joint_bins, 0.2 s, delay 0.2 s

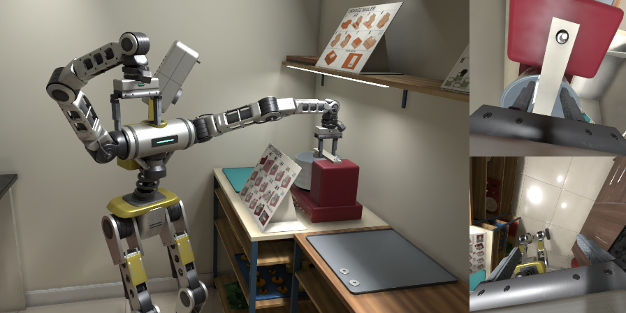R joints -22 147 46 70 -42 112 -156, 402 -279 517, 0 0 -100, 0 -100 0, 110. L joints 116 32 106 43 53 87 -102, 384 661 262, 1 0 -100, -52 -86 -1, 50. Torso joints 416. Base. Camera 1400 -861 749, -70 66 -27, 68 73 2

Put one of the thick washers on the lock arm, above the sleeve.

128 128 128 128 128 128 128 255 131 120 121 141 132 129 163 116 128 128 128 128
